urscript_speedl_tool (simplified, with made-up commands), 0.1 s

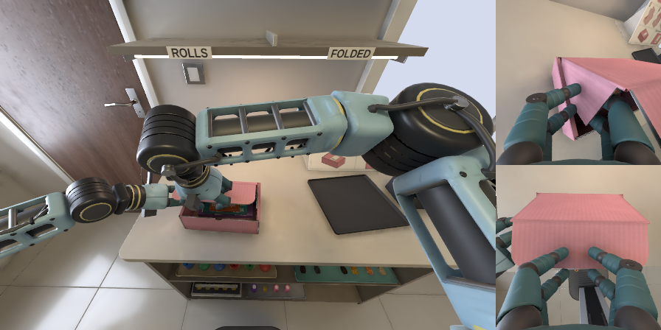R -89 323 246, 2 94 33, 100 -1 -5, 26, tips 19 -21 130, 19 22 131, -19 22 131, -19 -22 131. L -195 410 325, 50 65 57, 87 -37 -33, 0, tips 18 9 132, 19 -3 126, -19 -9 129, -19 6 131. Base. Head 0 41. Camera 524, 0 66 75, 100 0 0

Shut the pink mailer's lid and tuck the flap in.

right: speedl(in_tool([0.000, 0.000, 0.000, 0.00, 0.00, 0.00]), a=5)
right: rq_move(191)
right: set_thumb([0.000, 0.000, 0.000])
right: set_index([0.000, 0.000, 0.000])
right: set_middle([0.000, 0.000, 0.000])
right: set_ring([0.000, 0.000, 0.000])
left: speedl(in_tool([0.000, 0.000, 0.000, 0.00, 0.00, 0.00]), a=5)
left: rq_move(255)
left: set_thumb([0.000, 0.000, 0.000])
left: set_index([0.000, 0.000, 0.000])
left: set_middle([0.000, 0.000, 0.000])
left: set_ring([0.000, 0.000, 0.000])
set_base([0.000, 0.000, 0.00])
set_head([0.00, 0.00])
